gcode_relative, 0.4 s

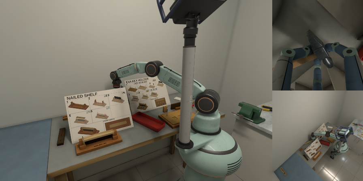R 580 340 84, 0 0 -100, -98 -19 0, 25, tips 0 -17 145, 23 14 146, -15 8 145. Base. Camera -519 699 634, 84 -41 -35, -44 -90 0

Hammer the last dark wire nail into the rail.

G91 G1 X-2.9 Y9.0 Z11.8 A0.0 B0.0 C0.0 S10.5
M100 (middle) 1.1 1.2 -0.1
